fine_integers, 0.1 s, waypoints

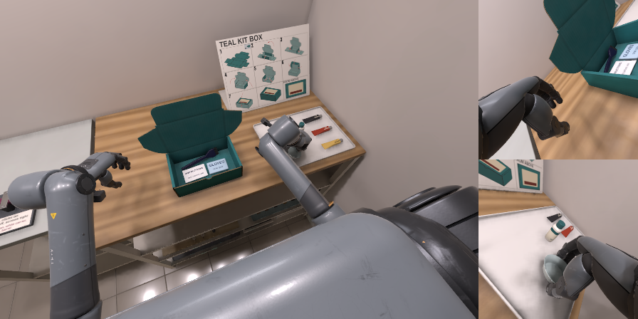R 459 -381 881, 0 1 -100, 23 -97 -1, 45, tips 17 15 123, 26 78 124, 6 76 125, -13 41 62. L 522 212 962, 14 -5 -99, -89 43 -15, 40, tips 17 -19 123, 26 -75 125, 6 -75 124, -15 -75 121. Base. Camera 116 -26 1497, 51 -20 -84, -36 -93 0
45887,-38068,88095,-31125,-3688,-76,4512,1706,1536,12332,2634,7758,12442,560,7637,12459,-1324,4051,6153,52231,21158,96204,-16190,25825,-1812,3976,1693,-1869,12336,2609,-7492,12457,560,-7499,12444,-1510,-7512,12108,0,0,0

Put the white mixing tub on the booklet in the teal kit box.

45887,-38068,90695,-31156,-3480,-95,3099,1760,1975,12257,2644,7552,12422,560,7352,12404,-1323,4152,6001,52232,21155,96218,-16061,25870,-1768,3916,1636,-1991,12338,2600,-7502,12455,560,-7414,12436,-1502,-7525,12108,-10,1,6
